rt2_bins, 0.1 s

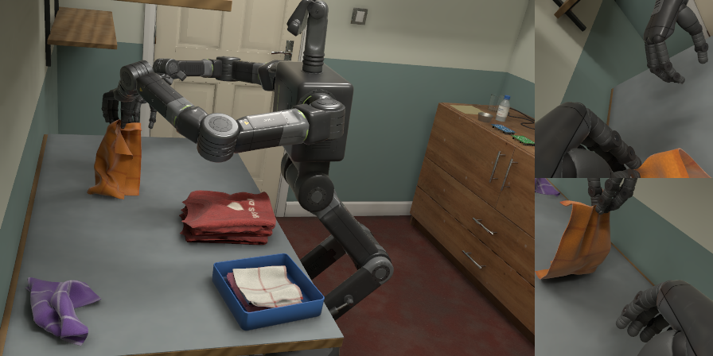R 497 -216 137, -1 29 -96, 81 57 17, 44, tips 15 17 124, 21 76 126, 4 76 125, -12 77 122, -27 79 109. L 570 -27 207, 6 -12 -99, -36 92 -13, 0, tips 16 -40 125, 23 -51 126, 4 -51 126, -13 -47 122, -28 -49 109. Base. Camera 586 1617 784, -26 -88 -40, -96 23 13

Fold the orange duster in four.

0 128 130 132 133 134 117 138 128 128 128 128 128 128 128 128 128 128 128 128 128 128 128 126 131 135 124 126 137 255 128 128 128 128 128 128 128 128 128 128 128 128 128 128 128 128 128 128
